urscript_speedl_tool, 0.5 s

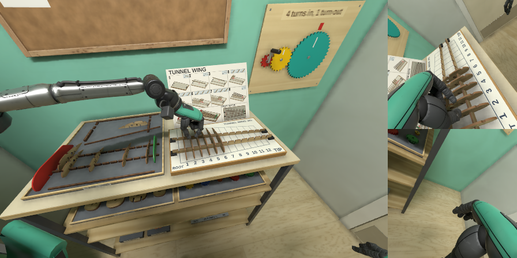R 479 569 21, 0 100 0, 26 0 96, 96, tips 15 -12 123, 21 106 124, 4 106 125, -13 107 122, -28 104 102. L -17 322 361, -4 100 2, -95 -4 -30, 4, tips 15 -33 124, 15 -61 125, 7 -44 74, -10 -40 66, -21 -39 60. Base. Head 15 30. Camera 1280, -3 63 78, 100 4 0

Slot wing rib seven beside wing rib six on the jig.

speedl(in_tool([0.000, 0.000, 0.000, 0.00, 0.00, 0.00]), a=5) # right
rq_move(0) # right
set_thumb([0.000, 0.000, 0.000]) # right
set_index([0.000, 0.000, 0.000]) # right
set_middle([0.000, 0.000, 0.000]) # right
set_ring([0.000, 0.000, 0.000]) # right
set_little([0.000, 0.000, 0.000]) # right
speedl(in_tool([-0.062, 0.231, 0.012, -0.06, 0.01, 0.02]), a=5) # left
rq_move(243) # left
set_thumb([0.000, 0.000, 0.000]) # left
set_index([0.000, 0.000, 0.000]) # left
set_middle([0.000, 0.000, 0.000]) # left
set_ring([0.000, 0.000, 0.000]) # left
set_little([0.000, 0.000, 0.000]) # left
set_base([0.000, 0.000, 0.000])
set_head([0.00, 0.00])
